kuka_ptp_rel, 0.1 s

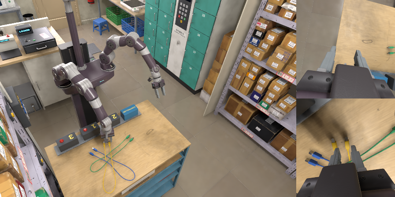R joints -10 58 36 52 0 35 -149, 523 -108 58, -1 0 -100, 36 93 0, 29. L joints 31 26 30 88 56 19 -83, 526 393 258, 49 -2 -87, -3 -100 1, 50. Torso joints 875. Base. Camera 1340 -459 1358, -54 47 -70, 62 78 5

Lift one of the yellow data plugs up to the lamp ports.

R: PTP_REL {A1 -0.80, A2 0.05, A3 1.06, A4 0.62, A5 -0.07, A6 -1.94, A7 1.39}
R: GRIP(19.0)
